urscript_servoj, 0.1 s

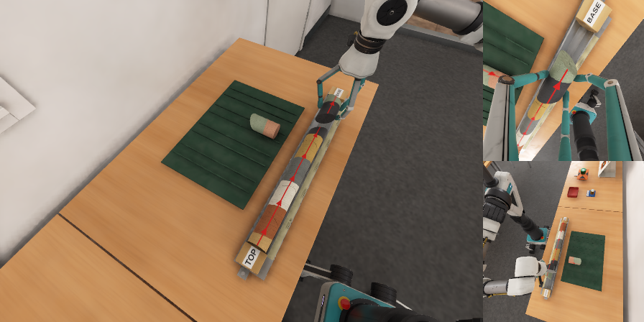R joints 138 102 -118 111 -94 102 18, 376 -493 84, 1 0 -100, -99 14 -1, 49, tips 0 -40 200, 21 17 200, -18 17 200. Torso joints 231. Base. Camera 445 49 584, 21 -46 -86, -92 -39 -1
servoj([2.4019, 1.7787, -2.0509, 1.9361, -1.6339, 1.7790, 0.3199])
rq_move(184)
set_thumb([0.000, -0.040, 0.200])
set_index([0.021, 0.017, 0.200])
set_middle([-0.018, 0.017, 0.200])
set_torso([0.231])
set_base([0.000, 0.000, 0.0000])

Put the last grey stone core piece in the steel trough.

servoj([2.3977, 1.7792, -2.0553, 1.9393, -1.6410, 1.7716, 0.3217])
rq_move(206)
set_thumb([0.000, -0.015, 0.196])
set_index([0.023, 0.005, 0.199])
set_middle([-0.017, 0.001, 0.197])
set_base([0.000, 0.000, 0.0002])
